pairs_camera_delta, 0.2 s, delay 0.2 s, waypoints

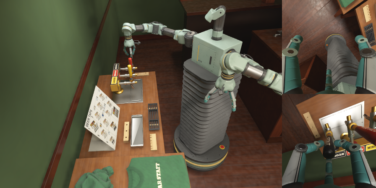R -92 -350 1778, 8 75 65, -74 49 -46, 32, tips 0 -24 146, 21 12 147, -21 12 147. L 431 31 1074, 8 76 65, -100 4 8, 142, tips 0 82 147, 71 -41 147, -71 -41 147. Base. Camera 1204, -8 -76 -65

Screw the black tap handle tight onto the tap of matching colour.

R: position x=+0 y=+0 z=+0 rotation rx=-0.1 ry=+0.2 rz=-0.1 grip=-22 thumb thumb_x=+0 thumb_y=+9 thumb_z=-2 index index_x=-11 index_y=-7 index_z=-4 middle middle_x=+11 middle_y=-6 middle_z=-4 | L: position x=+0 y=+0 z=+0 rotation rx=+0.0 ry=+0.3 rz=+0.3 | base forward=-1 left=+0 turn_left=+0.0
